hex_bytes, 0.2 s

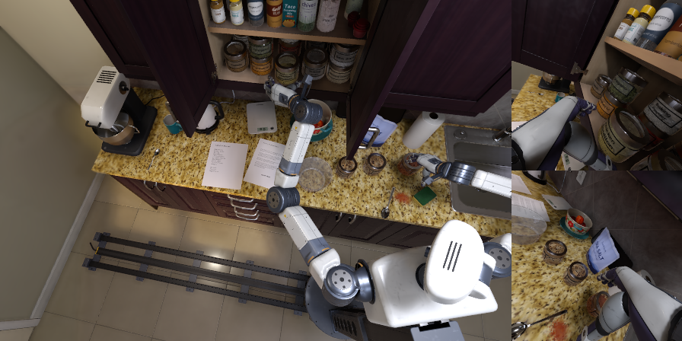R 619 1136 497, 0 100 0, -29 0 96, 96, tips 15 -12 123, 21 106 124, 4 106 125, -13 107 122, -28 104 102. L 58 833 755, 18 42 89, 98 0 -19, 96, tips 15 12 123, 21 -106 124, 4 -106 125, -13 -107 122, -28 -104 102. Base. Camera 1389, -6 91 42, 100 6 0

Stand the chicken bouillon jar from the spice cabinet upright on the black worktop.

80080080080080080000080080080080080080080080080080080080080080080085C8018FB800800800000800800800800800800800800800800800800800800800800800800
